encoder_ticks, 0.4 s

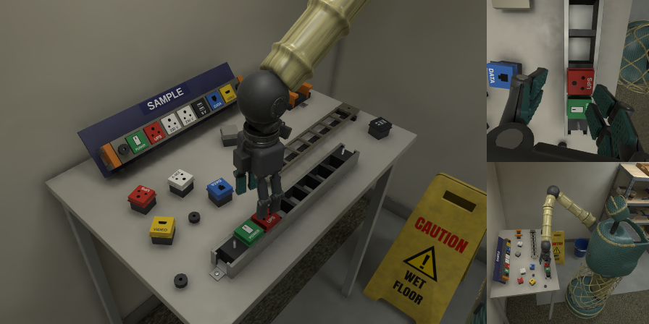R joints 126 28 45 123 -73 -53 7, 591 -71 949, -1 1 -100, -93 36 1, 66. Torso joints 654. Base. Camera 278 399 1523, 45 -61 -65, -79 -61 2
3481,2368,2562,3445,1220,1442,2131,66,654,0,0,2048

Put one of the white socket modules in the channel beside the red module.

3491,2316,2518,3352,1307,1472,2519,66,654,0,0,2048
